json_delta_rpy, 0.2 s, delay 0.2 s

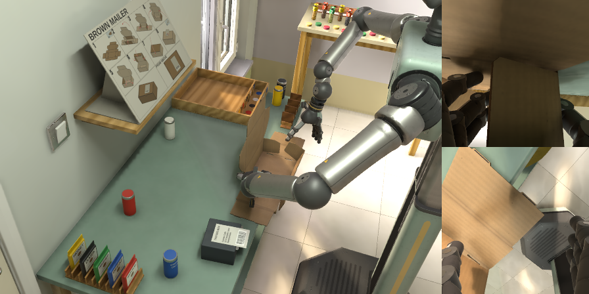R 386 -230 844, 15 15 -98, -73 -65 -21, 126, tips 0 -76 145, 23 74 147, 0 74 146, -23 74 147. L 507 77 835, 13 -82 -56, 99 16 1, 56, tips 0 48 145, 23 -47 145, 0 -26 146, -23 -26 146. Base. Camera 242 1343 2023, 24 -74 -63, -94 -34 4

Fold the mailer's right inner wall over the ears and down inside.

{"right": {"position": {"x": -24.9, "y": -11.2, "z": -14.9}, "rotation": {"roll": 5.0, "pitch": -5.9, "yaw": -3.7}}, "left": {"grip": 0.42}}
